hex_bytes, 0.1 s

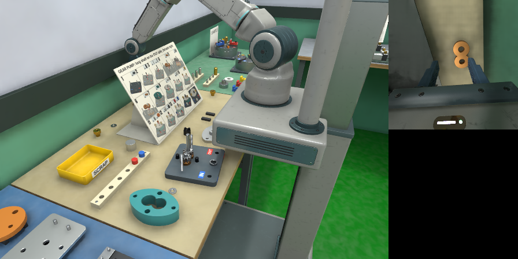R -247 499 1116, 0 100 1, -88 -1 48, 56. Base. Camera 550, 0 52 85, 100 0 0

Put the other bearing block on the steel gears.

80781A8208008008007D4800800800
